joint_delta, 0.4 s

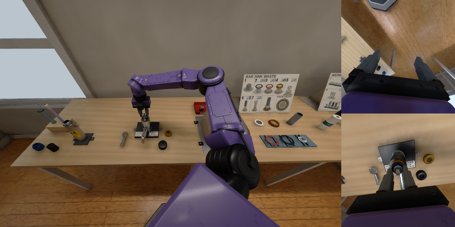R joints 117 48 54 87 82 90 49, 561 -302 163, 0 0 -100, -71 -71 0, 28. L joints 164 -13 -28 90 49 -98 2, 476 343 400, 0 0 -100, 0 100 0, 94. Torso joints 708. Base. Head -46 45. Camera 106 -59 666, 48 -51 -71, -73 -69 0

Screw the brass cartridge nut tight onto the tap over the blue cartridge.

R579548480556488556348500 L501499500501500500500500 B500500500
